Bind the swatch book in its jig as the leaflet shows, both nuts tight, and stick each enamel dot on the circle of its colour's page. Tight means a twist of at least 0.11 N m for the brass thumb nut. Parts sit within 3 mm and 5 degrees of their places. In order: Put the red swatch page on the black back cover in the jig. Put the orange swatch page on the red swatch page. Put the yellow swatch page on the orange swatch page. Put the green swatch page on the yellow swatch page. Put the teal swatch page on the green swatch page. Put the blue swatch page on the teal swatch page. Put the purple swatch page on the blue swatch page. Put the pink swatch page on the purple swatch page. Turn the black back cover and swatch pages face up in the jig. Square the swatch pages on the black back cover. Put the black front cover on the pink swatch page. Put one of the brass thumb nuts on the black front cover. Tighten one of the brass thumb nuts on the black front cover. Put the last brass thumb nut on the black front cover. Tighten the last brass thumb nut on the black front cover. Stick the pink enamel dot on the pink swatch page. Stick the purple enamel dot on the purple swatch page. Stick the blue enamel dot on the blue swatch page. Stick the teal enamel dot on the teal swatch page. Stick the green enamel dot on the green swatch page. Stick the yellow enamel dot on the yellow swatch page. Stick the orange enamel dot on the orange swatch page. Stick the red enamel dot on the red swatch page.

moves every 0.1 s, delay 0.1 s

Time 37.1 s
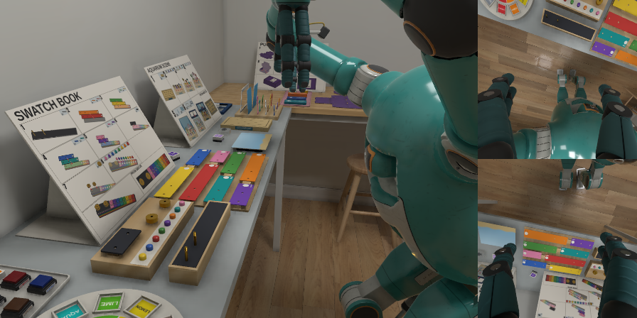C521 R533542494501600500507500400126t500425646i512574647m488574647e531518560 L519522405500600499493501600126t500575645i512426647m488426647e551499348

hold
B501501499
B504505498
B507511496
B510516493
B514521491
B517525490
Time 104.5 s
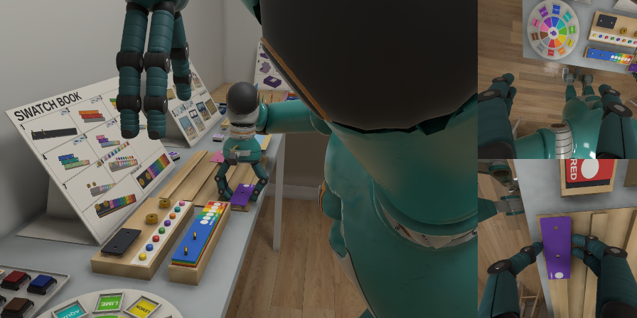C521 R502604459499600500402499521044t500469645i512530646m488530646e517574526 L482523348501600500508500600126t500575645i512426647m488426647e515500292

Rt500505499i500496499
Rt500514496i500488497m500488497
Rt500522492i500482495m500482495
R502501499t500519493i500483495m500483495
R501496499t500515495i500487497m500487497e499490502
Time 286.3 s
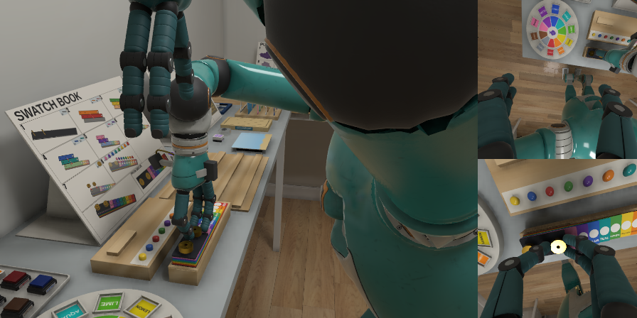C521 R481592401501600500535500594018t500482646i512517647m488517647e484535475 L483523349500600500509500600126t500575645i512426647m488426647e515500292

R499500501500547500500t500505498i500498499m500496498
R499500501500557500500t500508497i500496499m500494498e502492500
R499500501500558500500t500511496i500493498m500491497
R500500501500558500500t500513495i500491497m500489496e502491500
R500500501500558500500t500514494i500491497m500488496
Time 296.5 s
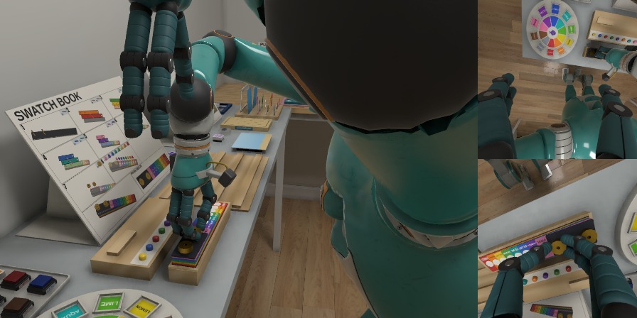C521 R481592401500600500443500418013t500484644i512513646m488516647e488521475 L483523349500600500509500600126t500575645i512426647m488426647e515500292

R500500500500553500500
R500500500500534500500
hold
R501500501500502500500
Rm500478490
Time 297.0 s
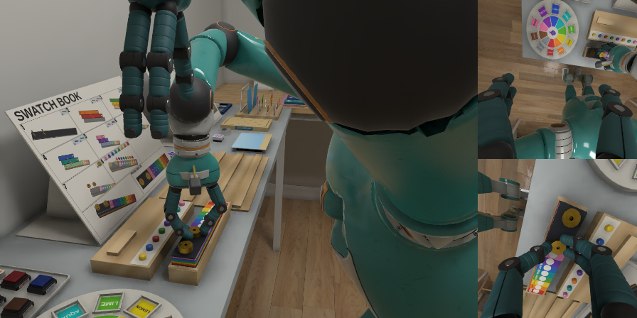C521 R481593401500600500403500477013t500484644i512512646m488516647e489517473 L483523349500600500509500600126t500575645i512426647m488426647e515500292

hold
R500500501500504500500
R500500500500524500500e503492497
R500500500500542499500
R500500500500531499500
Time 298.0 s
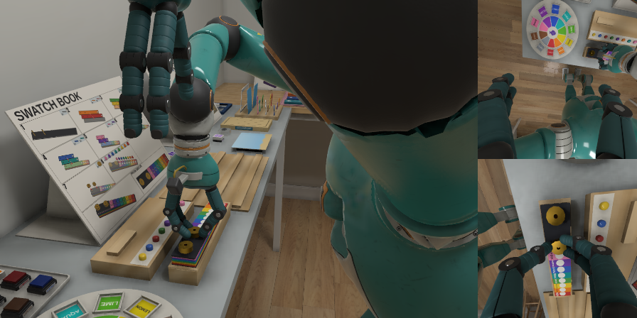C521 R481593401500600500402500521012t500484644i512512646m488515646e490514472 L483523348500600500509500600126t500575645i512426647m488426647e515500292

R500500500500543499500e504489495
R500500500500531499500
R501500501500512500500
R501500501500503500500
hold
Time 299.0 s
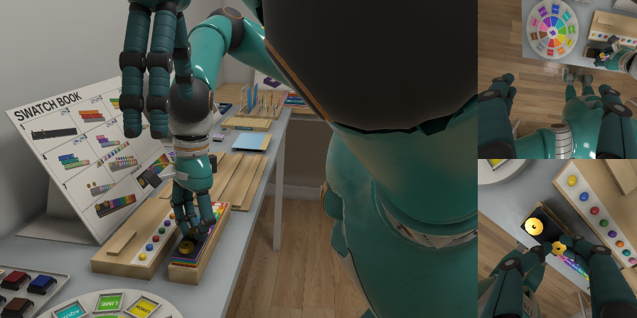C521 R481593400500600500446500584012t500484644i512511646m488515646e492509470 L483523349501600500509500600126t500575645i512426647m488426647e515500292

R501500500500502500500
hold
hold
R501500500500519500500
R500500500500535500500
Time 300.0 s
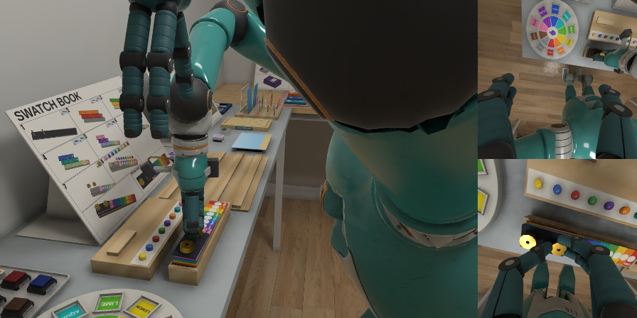C521 R480592400500600500487500599011t500484644i512508644m488517646e494506469 L483523349500600500509500600126t500575645i512426647m488426647e515500292

Rt500506498i500498499m500493498
Rt500499500i500501500m500501500
Rt500498500i500502500m500502500
Rt500497500i500503500m500503500
Rt500497500i500504500m500503500
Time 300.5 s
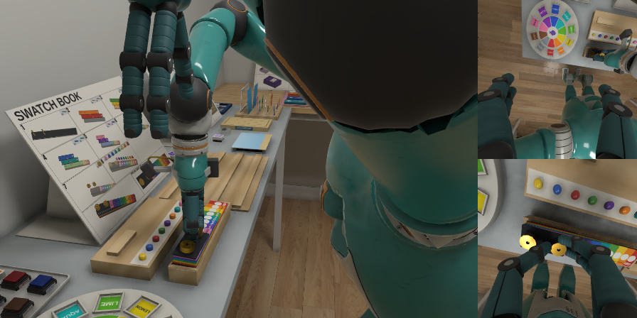C521 R480592400500600500487500599015t500482645i512509645m488519647e494506469 L483523349501600500509500600126t500575645i512426647m488426647e515500292

Rt500497500i500504500
Rt500497500i500504500
hold
Rt500498500
R501500500501496500500t500499500
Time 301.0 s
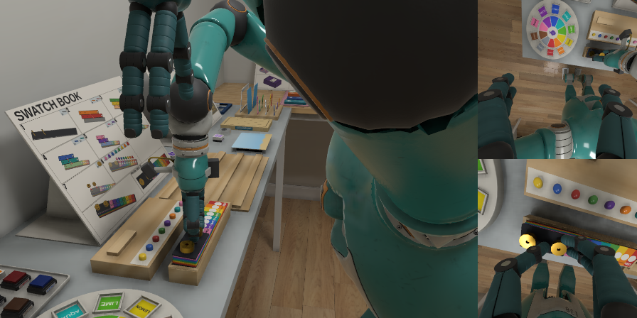C521 R481593400500600499487501599022t500479644i512514644m488522647e494506469 L483523349500600500509500600126t500575645i512426647m488426647e515500292

R501499500501476500500t500501500
R501497500500454500500t500501500e496509506
R501498501500444500500t500502500
R501499500500442500500i500499500e494513506
R500500500500441500500i500498500
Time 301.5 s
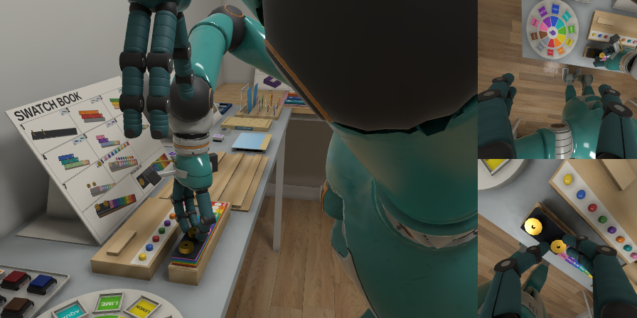C521 R481592401500600500435500576022t500479644i512516645m488522647e492510471 L483523349500600500509500600126t500575645i512426647m488426647e515500292

R500500501500442500500i500497500e495513505
R500500501500442500500i500497500
R500500501501442500500e496511504
R500501501501443500500i500497499
R500502501500446500500t500502501i500502501m500495500
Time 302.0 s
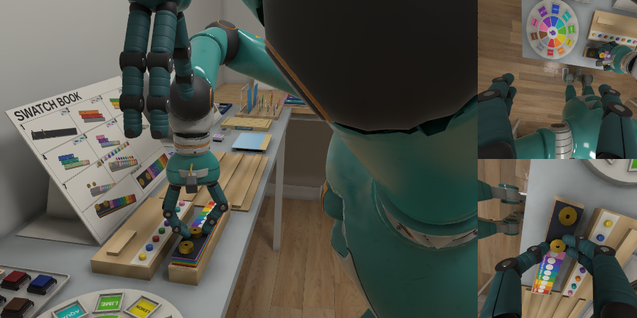C521 R481592401500600500403500474022t500480644i512516646m488522647e489517474 L483523349500600500509500600126t500575645i512426647m488426647e515500292

R500501501500466500500t500503501
Rt500498501m500494500
Rm500494500
Rm500497500
Rt500511496i500493498m500493497
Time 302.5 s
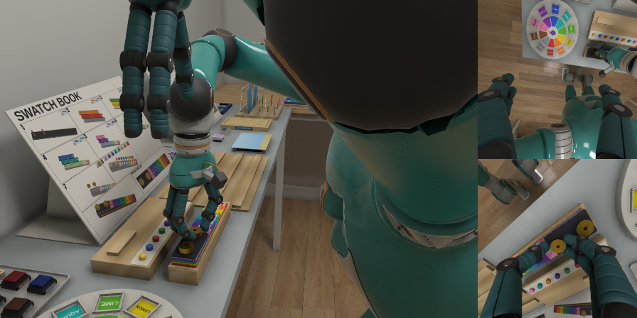C521 R481592401500600500429500430021t500479646i512518647m488516647e488521475 L483523349500600500509500600126t500575645i512426647m488426647e515500292

Rt500522492i500485495m500486494
Rt500527487i500480491m500480490
R500500500500504500500t500520491i500486494m500484493e501497500
R500500499500524500500t500516493i500487495m500486494e502493497
R500500499500542500500i500488495
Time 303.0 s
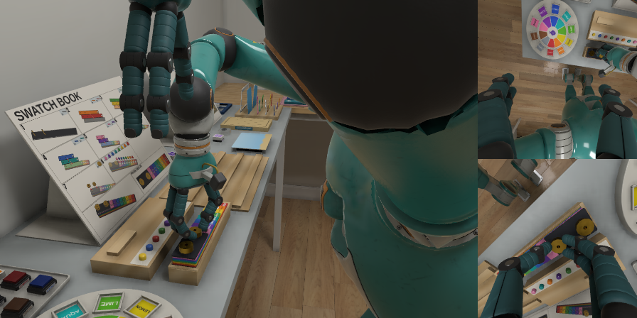C521 R481592401500600500424500435014t500483645i512515646m488515646e488520475 L483523349500600500509500600126t500575645i512426647m488426647e515500292

R500501499500531500500t500516493
R500500500500512500500t500517493m500485494
R500500501t500520491i500489496m500482493
Rt500522489i500487495m500480491
R500500501500503500500t500523488i500486494
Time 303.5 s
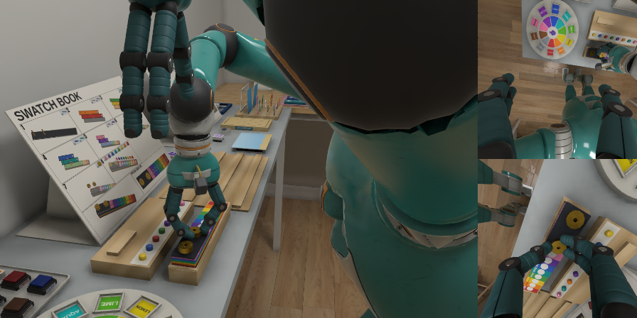C521 R481592401500600500406500467012t500484644i512512645m488515646e489518474 L483523349500600500509500600126t500575645i512426647m488426647e515500292

R500501500500516500500m500479491e502494499
R500501500500527500500t500522489
R499501500500520500500
R499501501500508499500
Ri500490496m500476490
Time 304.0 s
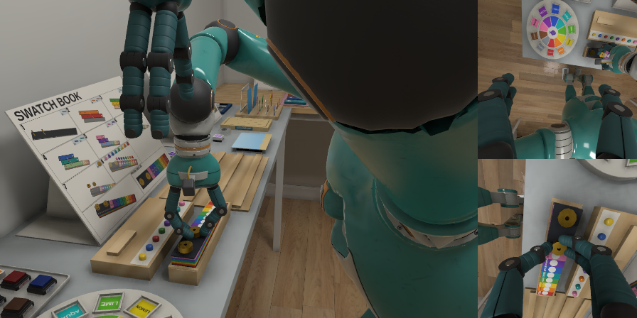C521 R481592400500600500400500492012t500485644i512510644m488517647e489516473 L483523348500600500509500600126t500575645i512426647m488426647e516500292

R500501503500501500500
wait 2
Rt500517492i500493497m500481492
Rt500506498i500498499m500493498
Rt500499500i500501500m500501500
Rt500498500i500502500m500502500
Rt500497500i500503500m500503500
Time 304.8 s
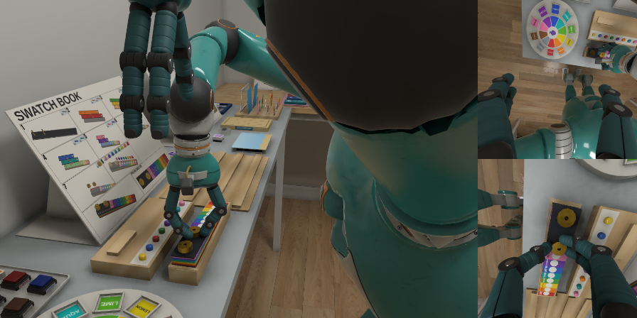C521 R481592400500600499400500494014t500484644i512511645m488518647e489516473 L483523348500600500509500600126t500575645i512426647m488426647e515500292

Rt500496500i500504500m500503500
Rt500492500i500512501m500505499
Rt500493501i500514502m500505500
Rt500496501i500514502
Rt500499501i500505501m500501500
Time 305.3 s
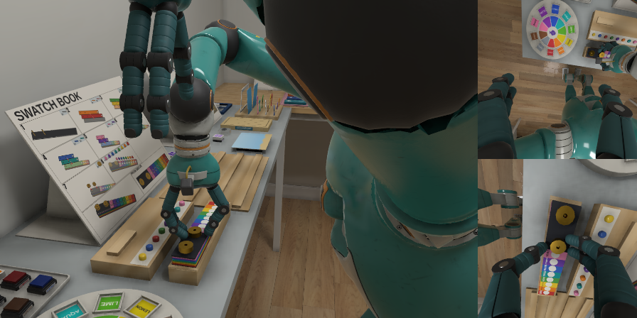C521 R481593401500600500400500494031t500475645i512522646m488524647e489516473 L483523349500600500509500600126t500575645i512426647m488426647e515500292

Ri500500501
Rm500499500
Ri500498500
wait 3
R500495500t500496500i500503500m500504500
R501490500t500487500i500513500m500513500
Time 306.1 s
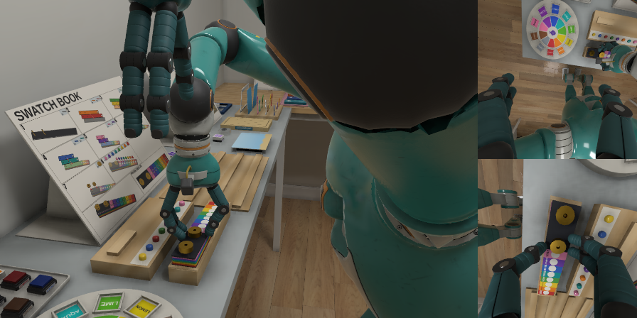C521 R481592401500600500400500494032t500475645i512524647m488524647e489516473 L483523349500600500509500600126t500575645i512426647m488426647e515500292

R500483499t500487500i500514500m500514500
R500479499i500510500m500510500
R500486500
R500496500
Rt500499500
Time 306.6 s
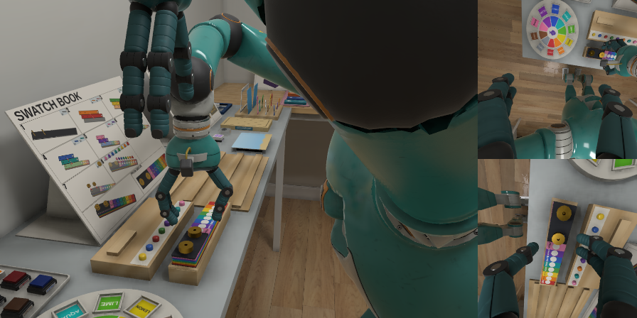C521 R481585401500600500400500494058t500462646i512537647m488537647e491513474 L483523349500600500509500600126t500575645i512426647m488426647e515500292

hold
Ri500501500
Rt500494501i500506501m500506501
Rt500486503i500517503m500517503
Rt500471502i500524502m500524502
Rt500473500i500529499m500529499
Rt500478497m500521497
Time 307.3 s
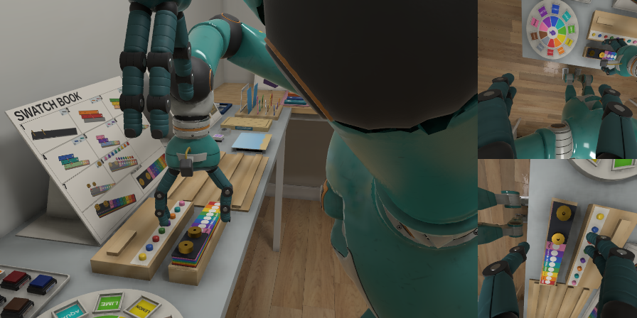C521 R481585401500600500400500494100t500440649i512557650m488557650e491513474 L483523349500600500509500600126t500575645i512426647m488426647e515500292

Rt500490497i500512497
hold
hold
R500500501500501500500t500504500i500497500m500497500
R500500502500503500500t500512500i500488500m500489500
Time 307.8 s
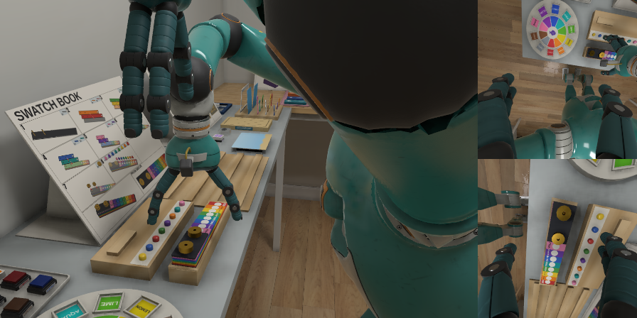C521 R481585401500600500400500494126t500426646i512574647m488573647e491513474 L483523349500600500509500600126t500575645i512426647m488426647e515500292

R499500504500504500500t500512500i500488500m500489500
R498500506500504500500t500510499i500489499m500490499
R498500508500505500500t500507499i500489499m500490499
R498500509500505500500t500505500i500489500m500489500e504495506
R498500510500505500500t500505500i500487500m500488500e504496508
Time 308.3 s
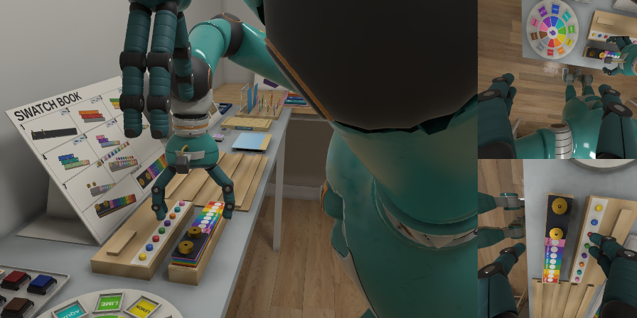C521 R480585404500600500400500503097t500441645i512555646m488556647e491513476 L483523349500600500509500600126t500575645i512426647m488426647e515500292

R497499512500506500500t500506500i500487496m500488498
R497500513500506500500t500508500i500488492m500488494
R497500514500506500500t500508500i500486485m500487488
R496500515500506500500t500509498i500488488m500488486
R496500516500507500500t500509494i500489492m500489490
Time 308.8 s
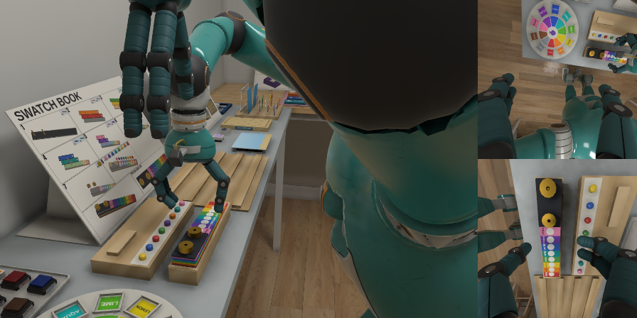C521 R479585411500600500401500514066t500451646i512534635m488536638e493512482 L483523349500600500509500600126t500575645i512426647m488426647e515500292

R496500517500507500500t500509491i500490498m500490495
R496500517500507500500t500511488i500488500m500490499
R495500517500507500500t500511490i500489500m500487500
R495500517500507500500t500509493i500494500m500495500
R496500518500507500500t500507497i500496500m500494500
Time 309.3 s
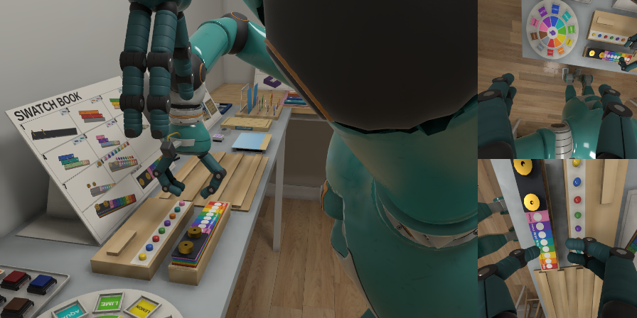C521 R476585420500600499404500527033t500468631i512518631m488520631e496512490 L483523349500600500509500600126t500575645i512426647m488426647e515500292

R496500518500507500500t500506499i500498500e507499512
R496500517500507500500t500505500e507498511
R496500517500507500500t500507500e507499511
R496501517500506500500t500506500
R496501516500506500500t500506500
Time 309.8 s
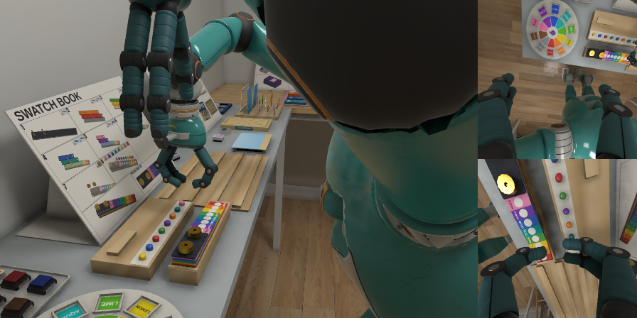C521 R473585430500600499408500539020t500478630i512515631m488516631e500512498 L483523349500600500509500600126t500575645i512426647m488426647e515500292

R496502515500507500500t500501499i500499499m500499499
R496503514500507500500t500503498i500497498m500497498
R496503513500506500500t500501499i500499499m500499499
R497503513501506500500t500503499i500498499m500498499
R498504511501505500500t500501501i500502501m500501501
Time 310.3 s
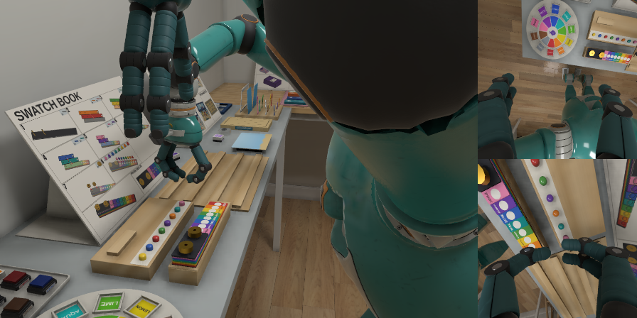C521 R471586438500600499414500550014t500482628i512514630m488514630e503513504 L483523349500600500509500600126t500575645i512426647m488426647e515500292

R498505509500505500500t500501501
R498506508500505500500
R498507506500504500500
R499507504500503500500
R499508503500503500500
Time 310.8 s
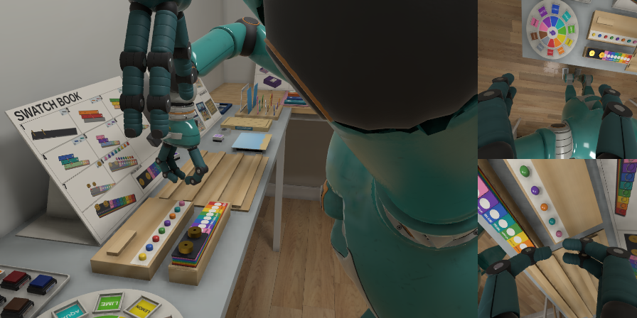C521 R470589442500600500418500558014t500484629i512515631m488515631e504515507 L483523349500600500509500600126t500575645i512426647m488426647e515500292

R499510501500502500500
R500511500
R500511500
R500511500e498501498
R500510500
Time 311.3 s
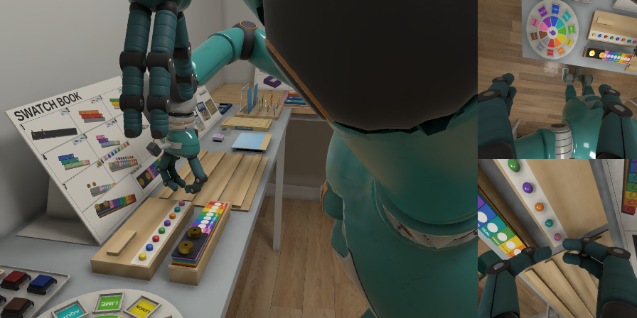C521 R470595443500600500420500560014t500484629i512515631m488515631e503517507 L483523349500600500509500600126t500575645i512426647m488426647e515500292

R500507500
R500504500
R500502500
hold
hold
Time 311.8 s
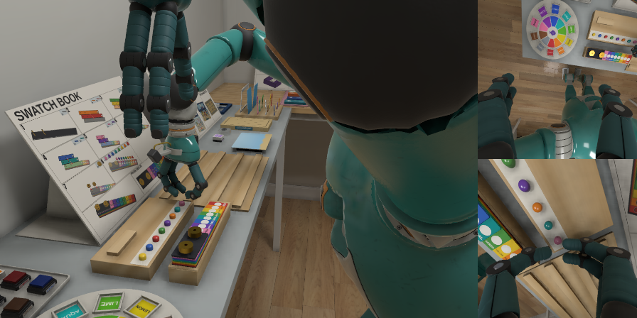C521 R470598443500600500420500560014t500484629i512515631m488515631e502518507 L483523349500600500509500600126t500575645i512426647m488426647e515500292

hold
R499505500
R499510500
R500510500
R500508500
hold
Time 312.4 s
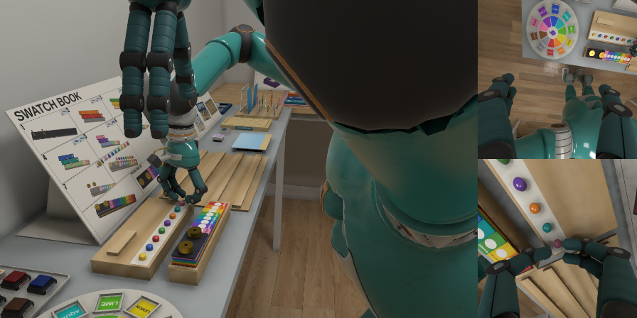C521 R470601443500600500420500560014t500484629i512515631m488515631e501520507 L483523349500600500509500600126t500575645i512426647m488426647e515500292

hold
Rt500504500i500496500m500496500
Rt500505500i500495500m500495500
Rt500505500i500495500m500495500
Rt500504500i500495500m500495500
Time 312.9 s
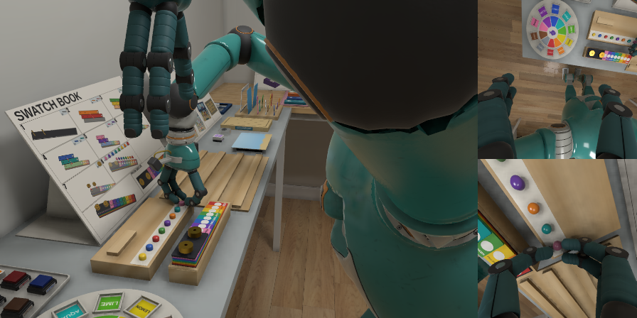C521 R470602443500600500420500560009t500486629i512513631m488512631e501520507 L483523349500600500509500600126t500575645i512426647m488426647e515500292

Rt500499500i500500499m500495500
Ri500500499m500495500
R500501500t500501499i500497499m500500499
Rt500503498i500496498m500500498
Rm500500499
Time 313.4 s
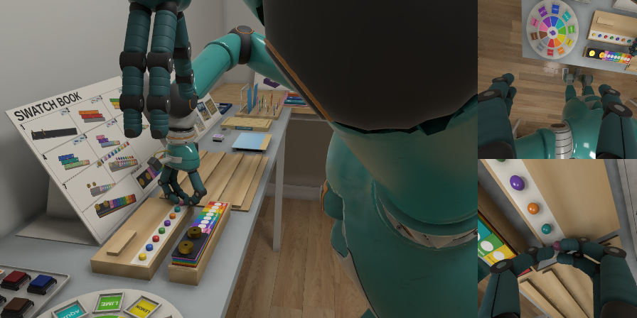C521 R470602443500600500420500560004t500488629i512512631m488506630e501520507 L483523349500600500509500600126t500575645i512426647m488426647e515500292

Rt500504498i500496498
hold
R500498500
R500496500
R500492500i500495498
R500490500
hold
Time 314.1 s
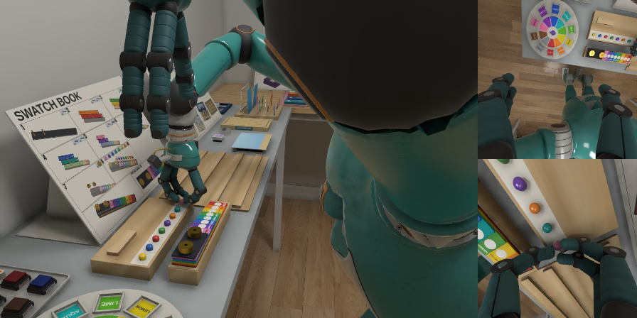C521 R470600443500600500420500560003t500488629i512512631m488506629e501519507 L483523349500600500509500600126t500575645i512426647m488426647e515500292

R500498500
hold
R500500500
R500500499
R502498493
R505495485
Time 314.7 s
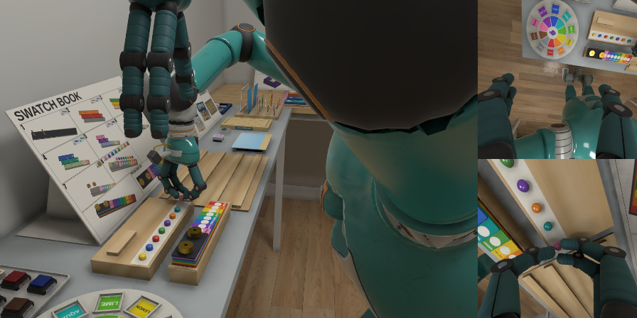C521 R470598442500600500420500560003t500488629i512512631m488506629e502519507 L483523349500600500509500600126t500575645i512426647m488426647e515500292

R510493473
R514493463e487491473
R515493457e486488466
R516492455
R515492456
